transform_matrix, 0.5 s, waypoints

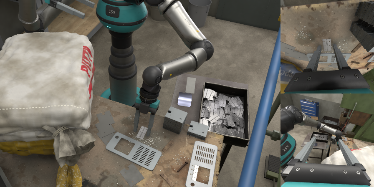R 279 1 370, -11 94 -31, 99 14 7, 80. L 445 290 14, 34 -1 -94, -1 100 -1, 42. Camera 1036 506 859, -65 -25 -71, -38 93 2
right matrix: -0.109 0.988 -0.110 0.279 0.300 0.138 0.944 0.001 0.948 0.070 -0.311 0.370; gripper: 0.080
left matrix: -0.939 -0.010 0.345 0.445 -0.013 1.000 -0.006 0.290 -0.345 -0.010 -0.939 0.014; gripper: 0.042

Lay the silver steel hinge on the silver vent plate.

left matrix: -0.939 -0.010 0.344 0.445 -0.013 1.000 -0.007 0.290 -0.344 -0.011 -0.939 0.013; gripper: 0.026
